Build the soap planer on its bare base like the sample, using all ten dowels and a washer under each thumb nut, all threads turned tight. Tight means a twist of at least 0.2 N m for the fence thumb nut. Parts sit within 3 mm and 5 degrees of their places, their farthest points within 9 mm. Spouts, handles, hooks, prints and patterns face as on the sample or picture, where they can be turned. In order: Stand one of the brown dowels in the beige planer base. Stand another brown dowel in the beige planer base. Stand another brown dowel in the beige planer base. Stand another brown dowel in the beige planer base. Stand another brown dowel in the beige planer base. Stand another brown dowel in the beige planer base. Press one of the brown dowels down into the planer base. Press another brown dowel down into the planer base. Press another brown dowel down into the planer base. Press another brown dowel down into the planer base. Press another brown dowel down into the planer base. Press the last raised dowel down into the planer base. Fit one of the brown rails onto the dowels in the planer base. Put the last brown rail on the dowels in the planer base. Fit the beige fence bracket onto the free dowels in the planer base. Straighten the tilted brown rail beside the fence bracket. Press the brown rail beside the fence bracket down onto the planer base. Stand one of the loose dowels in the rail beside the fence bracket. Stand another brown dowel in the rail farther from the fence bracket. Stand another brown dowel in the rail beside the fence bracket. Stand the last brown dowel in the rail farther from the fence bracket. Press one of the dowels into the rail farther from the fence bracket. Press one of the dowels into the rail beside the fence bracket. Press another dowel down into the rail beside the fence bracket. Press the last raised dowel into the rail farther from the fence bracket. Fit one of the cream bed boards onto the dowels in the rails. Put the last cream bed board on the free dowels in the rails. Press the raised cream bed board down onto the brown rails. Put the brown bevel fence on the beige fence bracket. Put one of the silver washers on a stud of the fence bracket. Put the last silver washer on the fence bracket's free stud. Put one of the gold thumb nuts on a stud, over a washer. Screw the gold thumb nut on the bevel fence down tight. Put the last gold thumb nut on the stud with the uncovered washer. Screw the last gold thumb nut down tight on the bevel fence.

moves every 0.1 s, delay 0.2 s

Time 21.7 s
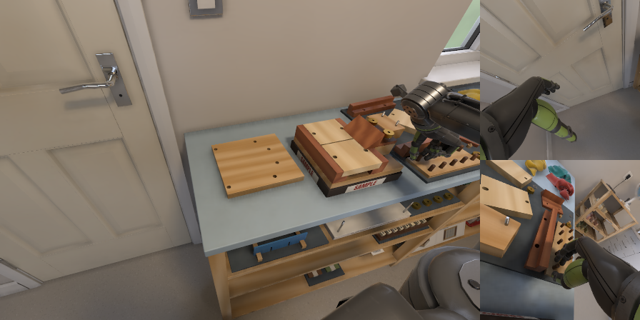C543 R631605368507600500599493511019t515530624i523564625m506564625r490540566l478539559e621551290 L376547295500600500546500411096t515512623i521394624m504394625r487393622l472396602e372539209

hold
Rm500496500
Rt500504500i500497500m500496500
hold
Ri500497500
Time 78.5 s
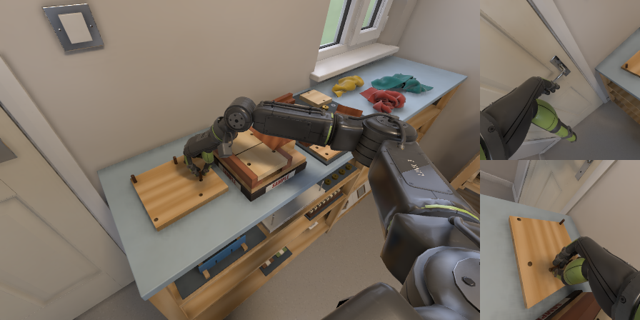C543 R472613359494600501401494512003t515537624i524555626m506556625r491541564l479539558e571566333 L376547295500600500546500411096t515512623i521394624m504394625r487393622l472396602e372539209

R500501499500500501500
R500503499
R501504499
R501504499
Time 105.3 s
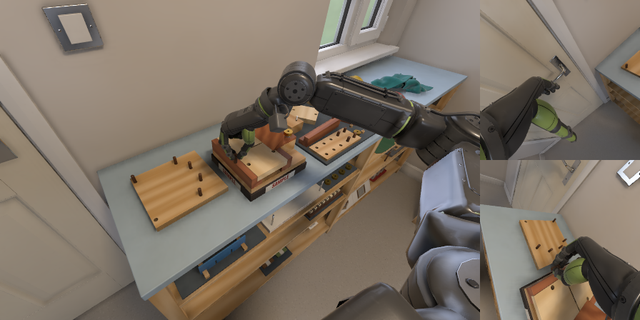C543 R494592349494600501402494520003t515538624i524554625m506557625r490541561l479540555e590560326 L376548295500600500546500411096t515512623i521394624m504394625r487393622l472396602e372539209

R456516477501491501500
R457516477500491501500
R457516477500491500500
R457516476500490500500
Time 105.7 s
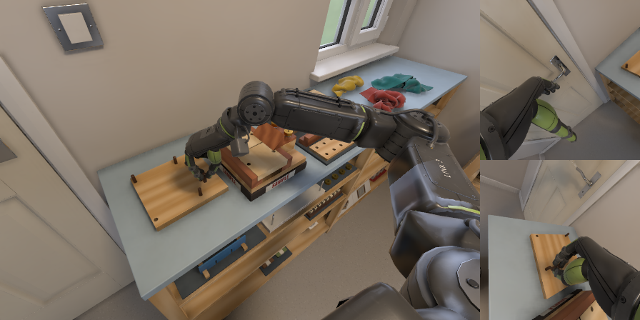C543 R474599339494600501400494506003t515538624i524554625m506557625r490541561l479540555e574564333 L376547295500600500546500411096t515512623i521394624m504394625r487393622l472396602e372539209

R459516477500491501500
R463514480501492501500e463508504
R470513484501493501500e469506502
R480513489500495501500
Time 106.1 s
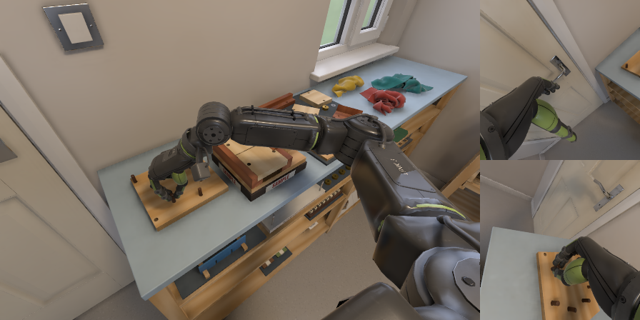C543 R456607329494600499400494492003t515538624i524554625m506557625r490541561l479540555e556568336 L376547295500600500546500411096t515512623i521394624m504394625r487393622l472396602e372539209

R490513493
R497509497
R501505500
hold
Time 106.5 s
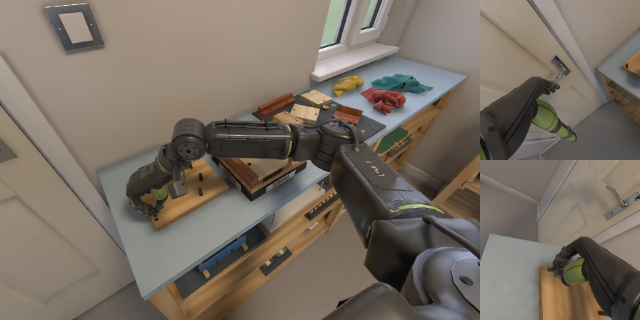C543 R448612325494600499401494486003t515538624i524554625m506557625r490541561l479540555e550571336 L376547295500600500546500411096t515512623i521394624m504394625r487393622l472396602e372539209

hold
hold
hold
hold
R502499500
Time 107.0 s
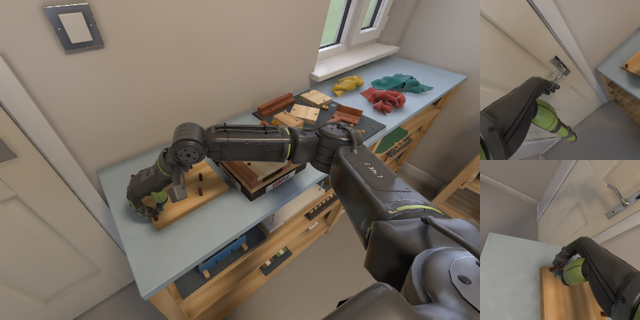C543 R448613325494600499401494486003t515538624i524554625m506557625r490541561l479540555e550572336 L376547295500600500546500411096t515512623i521394624m504394625r487393622l472396602e372539209

hold
hold
R502499499
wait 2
R501499500
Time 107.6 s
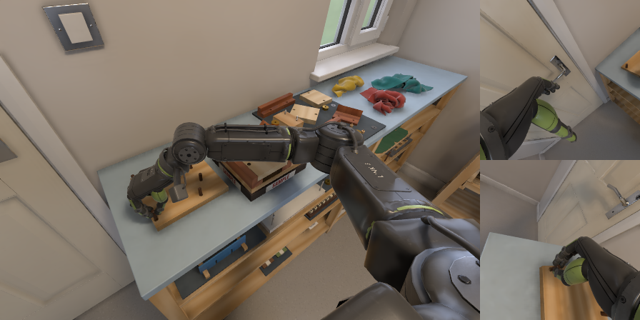C543 R448613325494600499401494486003t515538624i524554625m506557625r490541561l479540555e550572336 L376547295500600500546500411096t515512623i521394624m504394625r487393622l472396602e372539209

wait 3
R500500499502500500500
R500502498504500500500
R500504498
R501505498
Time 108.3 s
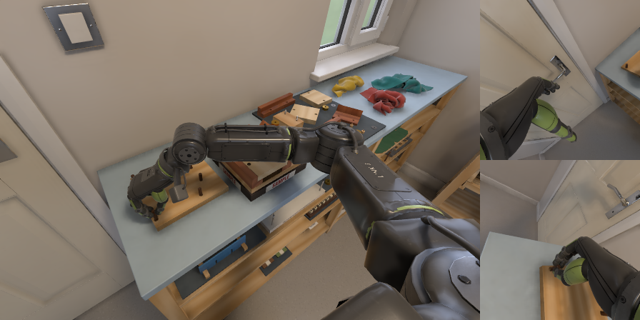C543 R448614325494600501401494486003t515538624i524554625m506557625r490541561l479540555e550572336 L376547295500600500546500411096t515512623i521394624m504394625r487393622l472396602e372539209

R501505499501500500500
R501503500
hold
hold
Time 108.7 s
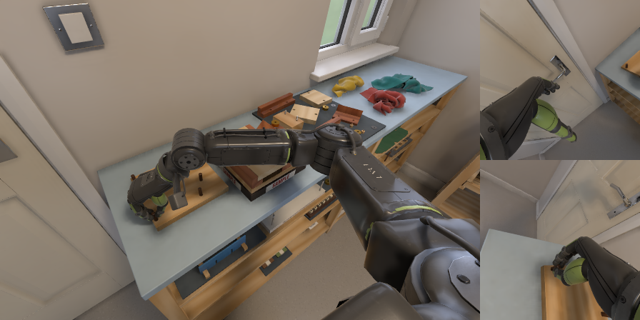C543 R448616325494600504401494486002t516538624i524554625m506557625r490541561l479540555e550572335 L376547295500600500546500411096t515512623i521394624m504394625r487393622l472396602e372539209

hold
Rt500501500i500499500
Rt499500500i500499500m500499500
Rt500498500i500502500m500502500
Rt500496500i500505500m500505500
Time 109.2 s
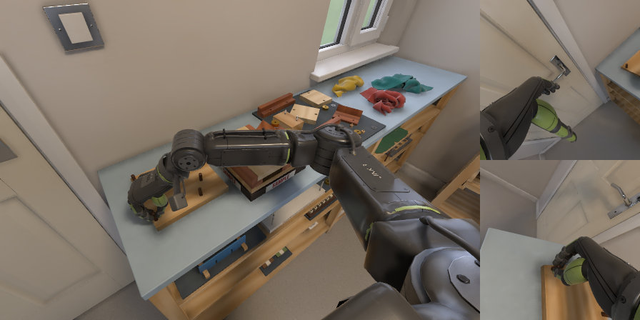C543 R448616325494600504401494486003t516538624i524554625m506557625r490541561l479540555e550573335 L376547295500600500546500411096t515512623i521394624m504394625r487393622l472396602e372539210

Rt500493500i501509500m500507500r500500501l500500501
Ri500508500r500500502l500500502
hold
Rr500500502l500500502
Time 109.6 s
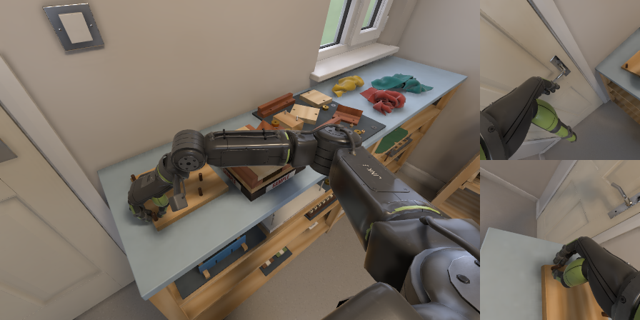C543 R448617325494600504401494486016t516531624i524562625m506563625r490541562l478540556e550573335 L376547295500600500546500411096t515512623i521394624m504394625r487393622l472396602e372539209

Rr500500502
hold
Rr500500502l500500501
hold
Rr500499501
Rt499488500i500512500m500512500l501499501
Rt499476500i500524500m500524500
Rt500466501i500533501m500531501
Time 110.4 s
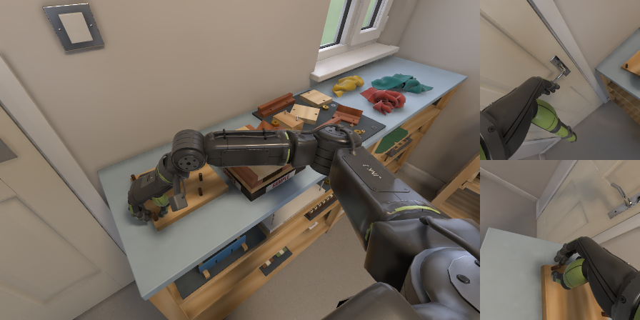C543 R448616325494600504401494486024t515528624i524567625m507567625r490540566l478540559e550573335 L376547295500600500546500411096t515512623i521394624m504394625r487393622l472396602e372539209

Rt500469499i500529499m500531500
Rt500480498
Ri500508498
hold
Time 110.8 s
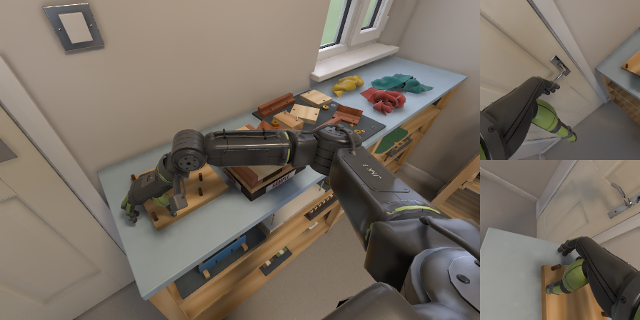C543 R448616325494600504401494486093t515493624i524601625m507601626r490540566l479539559e550573335 L376547295500600500546500411096t515512623i521394624m504394625r487393622l472396602e372539209

hold
hold
R501491500500501501500
R500484500499503501500
R498482502499507502500
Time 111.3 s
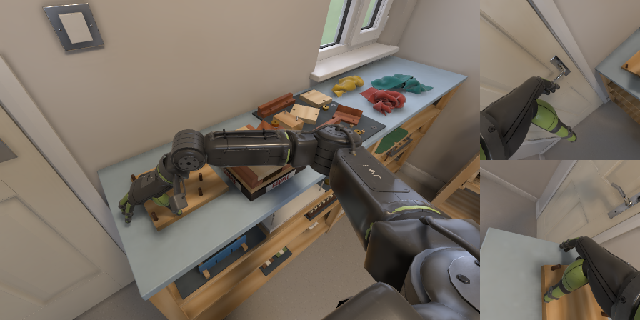C543 R448616325494600504401494486096t515488623i524606624m507606625r490540566l479539559e550572335 L376547295500600500546500411096t515512623i521394624m504394625r487393622l472396602e372539209

R496485504499511503500
R495485505500514505500
R494485506500516505500
R493486506499517505500
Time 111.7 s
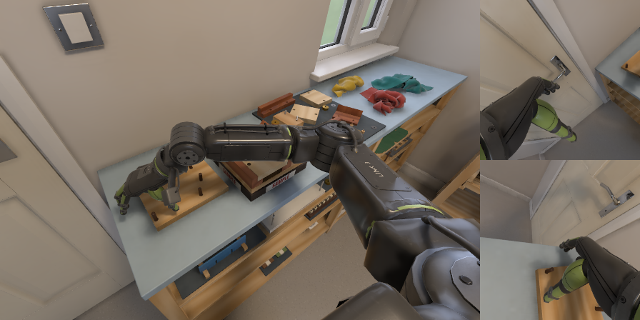C543 R446609326491599503400491499096t515488623i524606624m507606625r490540566l479539559e550571336 L376547295500600500546500411096t515512623i521394624m504394625r487393622l472396602e372539209

R493488505500517505500
R493491506501517505500e493501500
R493492506501517506500
R493494505501517506500
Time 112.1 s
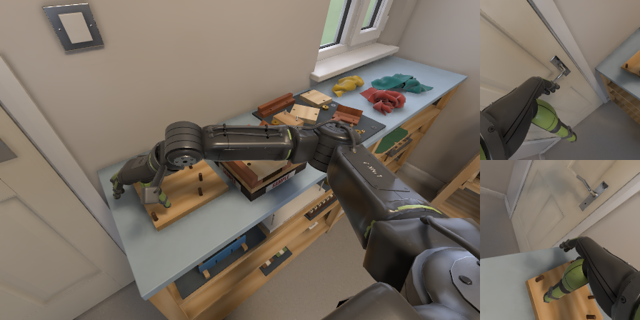C543 R442604330484598507405482527096t515488623i524606624m507606625r490540566l479539559e547571336 L376547295500600500546500411096t515512623i521394624m504394625r487393622l472396602e372539210

R493496505501517505500
R494499505501516505500
R495501504502514504500
R496505503502510503500
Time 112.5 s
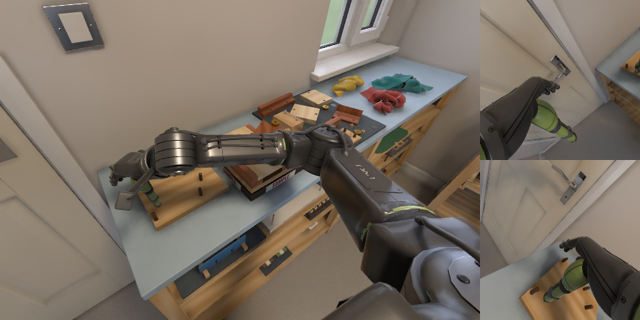C543 R438602332479597512415476546096t515488623i524606624m507606625r490540566l479539559e543574335 L376547295500600500546500411096t515512623i521394624m504394625r487393622l472396602e372539210

R498507502501507502500
R500508501501504501500
R501507500
hold
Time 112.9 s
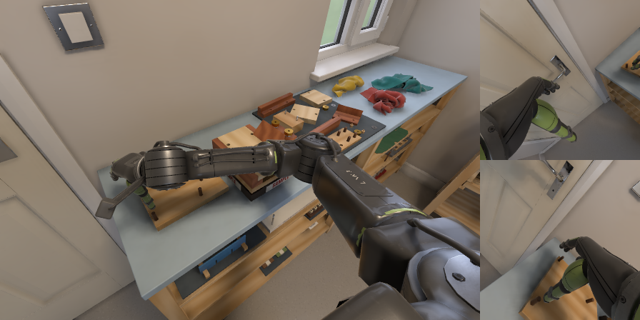C543 R437604334477596517423471558096t515488623i524606624m507606625r490540566l479539559e540578333 L376547295500600500546500411096t515512623i521394624m504394625r487393622l472396602e372539210

hold
hold
hold
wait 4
R501502500
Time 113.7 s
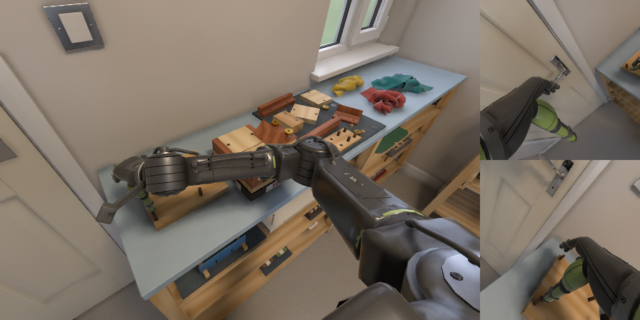C543 R436606334477596518424471558096t515488623i524606624m507606625r490540566l479539559e540578333 L376547295500600500546500411096t515512623i521394624m504394625r487393622l472396602e372539210

R500505500
R500506500
R501505500
R501505500
R502506500
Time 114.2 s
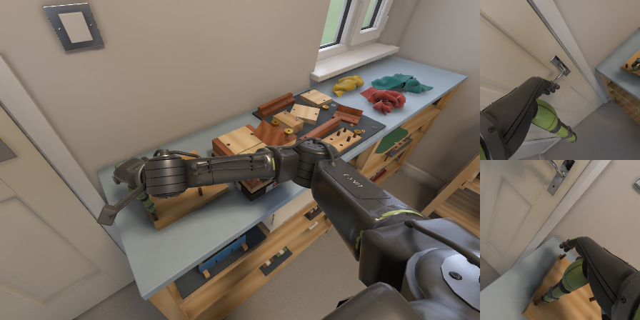C543 R436608334477596518424471558096t515488623i524606624m507606625r490540566l479539559e540580333 L376547295500600500546500411096t515512623i521394624m504394625r487393622l472396602e372539210

R502507499e500499500
R501506500t501500500
R501508500
R501509500
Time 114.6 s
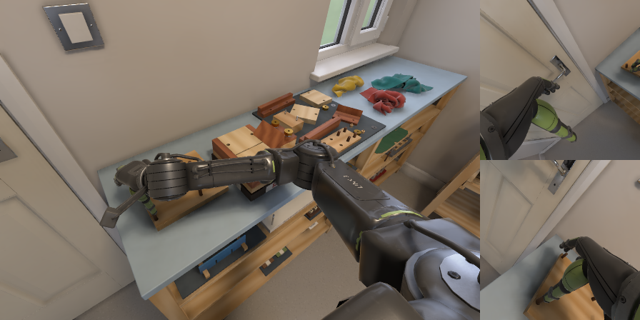C543 R436610334477596518424471558096t514488623i524606624m507606625r490540566l479539559e540579333 L376547295500600501546500411096t515512623i521394624m504394625r487393622l472396602e372539210

R501510500t503501500
R501511500t503501501
R502512500
R502513500t504502501
